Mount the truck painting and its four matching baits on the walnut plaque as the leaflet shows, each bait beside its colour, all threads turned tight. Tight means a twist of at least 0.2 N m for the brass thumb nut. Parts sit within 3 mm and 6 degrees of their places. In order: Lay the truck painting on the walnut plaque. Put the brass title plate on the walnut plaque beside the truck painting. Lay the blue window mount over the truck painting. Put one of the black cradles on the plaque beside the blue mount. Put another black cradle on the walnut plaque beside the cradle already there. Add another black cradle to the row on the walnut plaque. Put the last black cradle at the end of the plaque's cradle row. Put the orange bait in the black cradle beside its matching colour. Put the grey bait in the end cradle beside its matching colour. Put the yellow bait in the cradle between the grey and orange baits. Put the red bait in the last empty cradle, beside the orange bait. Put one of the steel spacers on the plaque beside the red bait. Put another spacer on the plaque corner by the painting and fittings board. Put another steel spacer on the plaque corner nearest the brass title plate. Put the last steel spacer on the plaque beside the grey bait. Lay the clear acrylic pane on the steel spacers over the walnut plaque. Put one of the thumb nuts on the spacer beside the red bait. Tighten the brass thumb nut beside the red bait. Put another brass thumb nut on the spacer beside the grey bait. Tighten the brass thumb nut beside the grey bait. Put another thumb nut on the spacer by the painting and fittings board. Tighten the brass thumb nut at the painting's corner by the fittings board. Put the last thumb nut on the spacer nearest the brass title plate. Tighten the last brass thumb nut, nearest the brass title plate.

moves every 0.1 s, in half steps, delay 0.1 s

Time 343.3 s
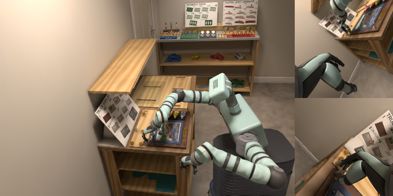C532 R474762543506600505402505520025t513520605i520557605m505558605e527723604 L523747464500600500585500448041t513498604i512424605m505463562e608719423

R504480501
R501484502
R501488502
R503492503
hold
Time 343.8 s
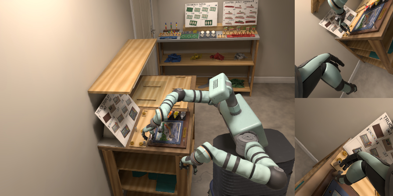C532 R474759542506600504402505520024t513521605i520557605m505557605e527721604 L523747464500600500585500448041t513498604i512424605m505463562e608719423

hold
hold
Re504488495
Re512466495
Re516454488
R504494501e519452485
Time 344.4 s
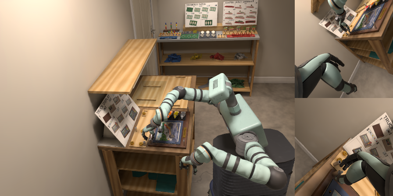C532 R474759542506600505402505520024t513521605i520557605m505557605e530714603 L523747464500600500585500448041t513498604i512424605m505463562e608719423

Re522456481
Re522458475
Re521466477
R501494502
hold
